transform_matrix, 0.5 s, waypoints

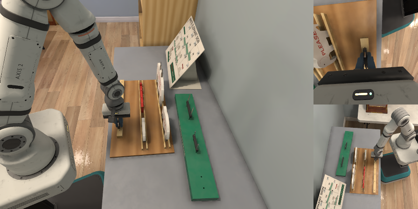R 381 72 52, 0 0 -100, -94 33 0, 9. Base. Camera 303 -446 732, 31 60 -73, 90 -43 3
matrix: -0.333 -0.943 -0.004 0.381 -0.943 0.333 0.004 0.072 -0.002 0.005 -1.000 0.052; gripper: 0.009
base: 0.000 0.000 0.000

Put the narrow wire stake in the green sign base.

matrix: -0.340 -0.940 -0.002 0.406 -0.940 0.340 0.004 0.019 -0.003 0.003 -1.000 0.132; gripper: 0.000
